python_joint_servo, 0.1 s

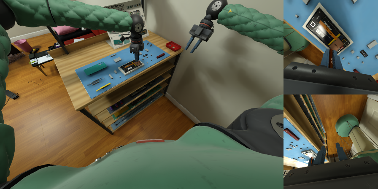R joints 75 79 -69 111 -61 93 -81, 614 -455 157, -21 45 -87, -91 -41 0, 34. L joints 103 15 -107 100 100 -75 138, 702 -130 83, 0 0 -100, 83 -56 0, 12. Torso joints 578. Base. Camera 130 -23 504, 54 -13 -83, -24 -97 0
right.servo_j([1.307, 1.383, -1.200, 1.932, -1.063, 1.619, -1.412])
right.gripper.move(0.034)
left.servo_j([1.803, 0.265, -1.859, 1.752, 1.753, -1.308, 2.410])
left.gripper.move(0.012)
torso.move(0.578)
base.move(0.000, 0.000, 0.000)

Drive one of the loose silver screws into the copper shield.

right.servo_j([1.309, 1.383, -1.199, 1.932, -1.062, 1.621, -1.411])
left.servo_j([1.782, 0.272, -1.836, 1.751, 1.741, -1.325, 1.921])
left.gripper.move(0.000)
torso.move(0.576)
